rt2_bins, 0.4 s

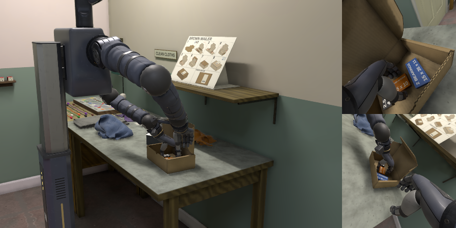R 361 -263 153, 12 13 -98, 66 73 17, 55, tips 15 11 125, 21 82 125, 4 82 125, -12 82 122, -27 84 109. L 432 -54 18, 0 0 -100, -92 39 0, 52, tips 15 -13 125, 21 -80 126, 4 -80 125, -13 -81 122, -28 -82 110. Base. Camera -382 -1458 651, 49 84 -24, 86 -50 0

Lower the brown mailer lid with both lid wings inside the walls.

0 128 128 128 128 128 128 108 128 128 128 128 128 128 128 128 128 128 128 128 128 128 128 125 128 165 128 128 128 118 128 128 128 128 128 128 128 128 128 128 128 128 128 128 128 128 128 128
